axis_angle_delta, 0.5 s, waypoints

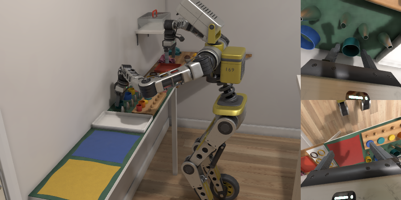R 330 -89 225, 0 0 -100, 0 100 0, 110. L 546 215 34, 27 3 -96, -9 100 0, 65. Base. Camera -356 1864 856, 36 -84 -40, -93 -37 -4

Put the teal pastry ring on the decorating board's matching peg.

right position: 0.0 0.0 0.0
left position: 0.0 0.0 -0.9; rotation: 0.59 0.78 -0.21 0.1; gripper: 6.0
